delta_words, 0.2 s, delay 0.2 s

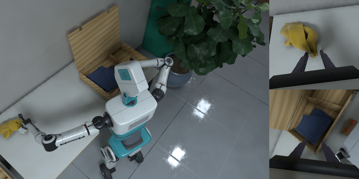R 67 1478 1153, -34 91 25, 89 40 -24, 70. L -633 1698 725, -33 91 24, 57 -1 82, 54. Base. Camera 2528, 11 82 57, 99 -13 0

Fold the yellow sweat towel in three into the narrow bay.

R right 0 L left 3 down 11 away 2 tipaway 0 B500500500
